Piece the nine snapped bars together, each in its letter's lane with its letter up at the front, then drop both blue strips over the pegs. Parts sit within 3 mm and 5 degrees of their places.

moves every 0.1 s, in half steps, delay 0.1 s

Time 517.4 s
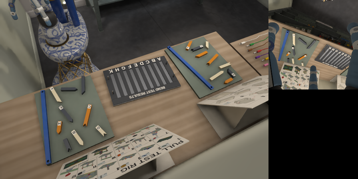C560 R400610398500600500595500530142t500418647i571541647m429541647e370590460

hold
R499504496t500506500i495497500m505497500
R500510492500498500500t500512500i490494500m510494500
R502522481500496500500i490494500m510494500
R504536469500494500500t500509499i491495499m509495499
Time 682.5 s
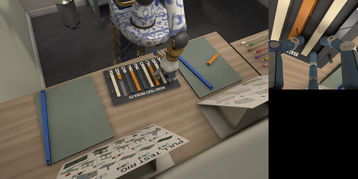C560 R539682374494600497594507534038t500469646i522512646m478512646e519561426

Rt500499501i506503502m494503502
Ri506503502
Rt500499501i505503503
Rt500499501i505503503m495503502
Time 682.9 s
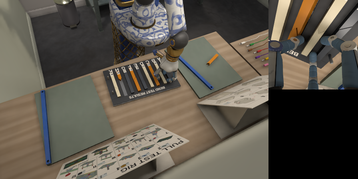C560 R539682374494600497594506534039t500470647i523513646m477513646e519561426

R500498500t500500501
R500486500m496502502
R502468502500502500500t500501500
R505452503t500502499i499499499m502499499
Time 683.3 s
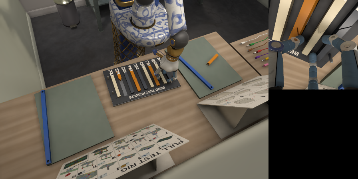C560 R539681374494600498594506534045t500470648i527515648m473515648e519561427

R516454507500506500500t500503499i496498498m504498499
R533464514500514500500m505498498
R558476525502526500500t500502500m503499499
R583490534502534500500
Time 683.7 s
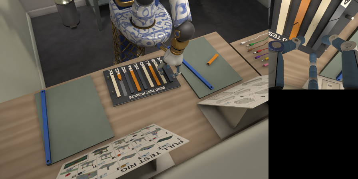C560 R543671376494600498596506528040t500472647i525514647m475514647e519557433

R598500539500540498500
R605502544500544498500
R608500547502546498500
R610500549502546498500
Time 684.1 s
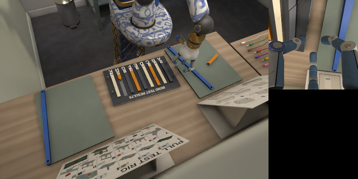C560 R563670384494600499600506498038t500473647i524514647m476514647e528557435

R610500547500546498500
R608500547500546498500
R608502547499546496500
R608502547499546496500
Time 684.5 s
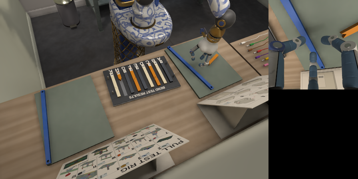C560 R588670395495600501593505464038t500473647i524514647m476514647e540560436

R596508541500542498500
R581518534500534498500
R560520524500526498500
R538518515500516498500
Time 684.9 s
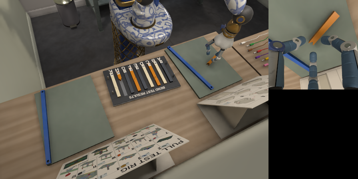C560 R610672405496600502577504437038t500473647i524514647m476514647e553566438

R518512509502508498500
R505504503
R500498500500500498500
hold
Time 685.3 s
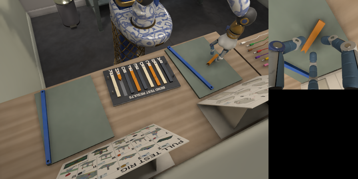C560 R615675407497600503572504430038t500473647i524514647m476514647e557568438

hold
R500508500
R500522500
R500530498500498500500
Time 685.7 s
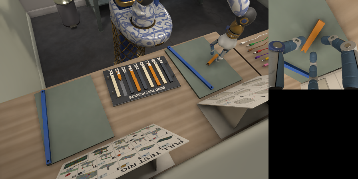C560 R615675407498600502572503431038t500473647i524514647m476514647e557568438

R500530498
R498524500
R498516500
R500508500
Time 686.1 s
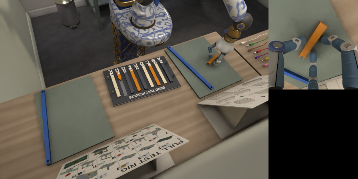C560 R615682407498600502573503431038t500473647i524514647m476514647e559571436

R500504500
hold
hold
R500498500t500504500i497498500m503498500
Rt500509500i492495500m508496500
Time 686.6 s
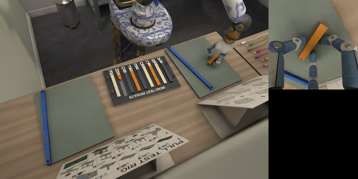C560 R615683407498600502573503431038t500473647i524514647m476514646e559571436

Rt500511500i490494500m510494500
Rt500506498i492495497m508496497
Rt500513494i484491491m516491491
Rt500520488i477486483m523486483
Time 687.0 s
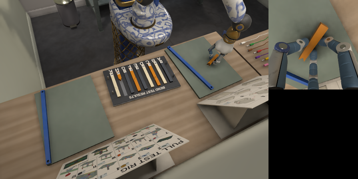C560 R615683407498600502573503431022t500481647i516510647m484510647e559571436

Rt500522488i479486485m520486486
R498496500t500524486i486485489m513485490
R498486500t500524486i489484491m510485492
R500474500i490484491m515486488
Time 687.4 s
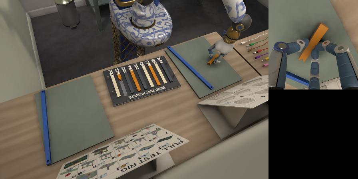C560 R615682407498600502573503431009t500482646i506509641m494509641e559571436

R498460500500502500500t500523487i484486487
R493450497500506500500
R480456492500518500500
R462468485500534500500t500522488
